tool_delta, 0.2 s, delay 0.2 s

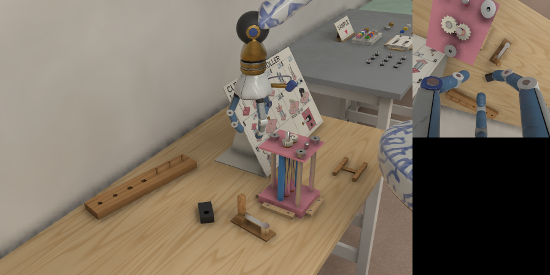R 92 539 1016, 1 100 -1, -67 0 -75, 47, tips 0 -32 146, 27 15 147, -27 15 147. Base. Camera 785, -2 48 87, 100 5 0

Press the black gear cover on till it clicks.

R455579531499499516509t500496500i503502500m496502500 B500500500
